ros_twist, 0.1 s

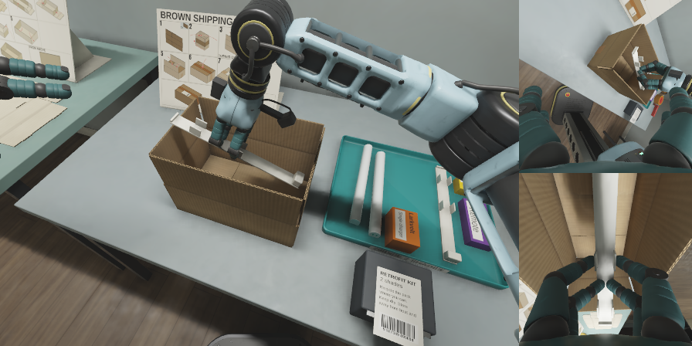R 472 58 207, 7 28 -96, -94 33 3, 22, tips 19 -19 131, 19 19 131, -19 9 128, -19 -9 128. L 372 302 330, 33 -47 -82, 28 -78 56, 112, tips 19 87 118, 19 -86 119, -19 -88 118, -19 88 118. Base. Head 0 52. Camera 129 2 546, 62 0 -79, 0 -100 0

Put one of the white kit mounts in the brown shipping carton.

right_twist: {linear: {x: -0.031, y: 0.011, z: -0.195}, angular: {x: -0.11, y: 0.27, z: 0.06}}
right_gripper: {position: 0.007}
right_thumb: {thumb_x: 0.000, thumb_y: 0.000, thumb_z: 0.000}
right_index: {index_x: 0.000, index_y: 0.000, index_z: 0.000}
right_middle: {middle_x: 0.000, middle_y: 0.000, middle_z: 0.000}
right_ring: {ring_x: 0.000, ring_y: 0.000, ring_z: 0.000}
left_twist: {linear: {x: 0.000, y: 0.000, z: 0.000}, angular: {x: 0.00, y: 0.00, z: 0.00}}
left_gripper: {position: 0.112}
left_thumb: {thumb_x: 0.000, thumb_y: 0.000, thumb_z: 0.000}
left_index: {index_x: 0.000, index_y: 0.000, index_z: 0.000}
left_middle: {middle_x: 0.000, middle_y: 0.000, middle_z: 0.000}
left_ring: {ring_x: 0.000, ring_y: 0.000, ring_z: 0.000}
cmd_vel: {linear: {x: 0.000, y: 0.000}, angular: {z: 0.00}}
head: {pan: 0.00, tilt: 0.00}
